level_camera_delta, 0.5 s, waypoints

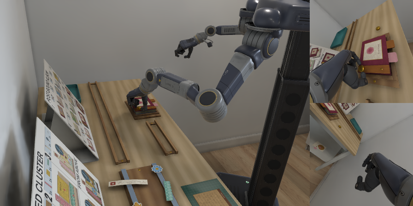R 183 497 1656, -28 93 24, -93 -20 -32, 20, tips 16 23 106, 17 72 107, 6 44 74, -10 40 66, -21 39 59. L -52 607 1154, 0 100 0, 74 0 -67, 15, tips 18 -25 107, 18 -68 108, 6 -43 69, -10 -41 60, -22 -40 54. Base. Camera 639, 2 44 90, 100 -4 0

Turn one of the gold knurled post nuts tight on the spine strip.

R500501501500500500499t500500500i500500500m500500500r500500500l500499500 L500501500500389500499t500499499i500500500m500500505r500501505l500501505 B500500500
